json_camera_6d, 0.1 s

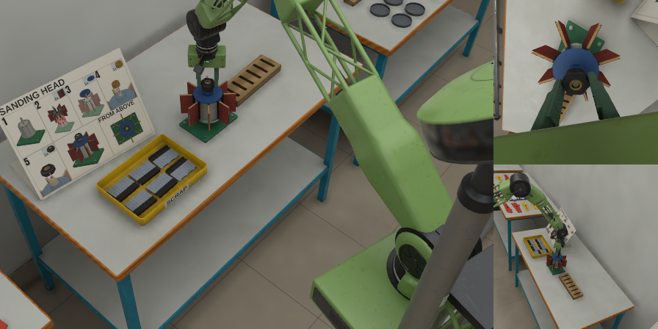R -122 -250 1987, -3 65 76, -100 -2 -2, 42. Base. Camera 1506, 3 -65 -76
{"arm": {"position": [-0.122, -0.250, 1.987], "rotation": [-0.005, 0.757, -0.654, -1.000, -0.022, -0.018], "gripper": 0.042}, "base": [0.000, 0.000, 0.000]}

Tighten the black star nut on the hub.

{"arm": {"position": [-0.122, -0.250, 1.987], "rotation": [-0.346, 0.704, -0.621, -0.938, -0.279, 0.207], "gripper": 0.036}, "base": [0.000, 0.000, 0.000]}
